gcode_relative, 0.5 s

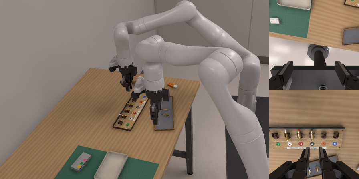R 663 -256 143, 0 0 -100, -19 -98 0, 20. L 452 85 253, 0 0 -100, 0 -100 0, 85. Camera 246 1045 1093, 23 -78 -58, -97 -20 -12

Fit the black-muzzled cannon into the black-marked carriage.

T1 G91 G1 X-1.2 Y0.0 Z1.5
T2 G91 G1 X0.0 Y-0.1 Z0.0
